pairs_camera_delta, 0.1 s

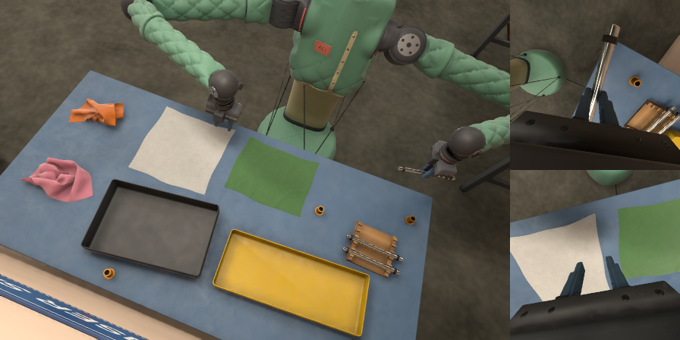R -112 -159 1130, -10 44 89, 94 35 -7, 40. L 600 9 1118, -9 44 89, -15 88 -45, 16. Base. Camera 1089, 9 -44 -89

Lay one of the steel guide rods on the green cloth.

R: position x=+0 y=+0 z=+0 | L: position x=-16 y=-7 z=+0 rotation rx=-0.1 ry=+0.9 rz=+1.8 grip=-16 | base forward=+0 left=+0 turn_left=+0.0
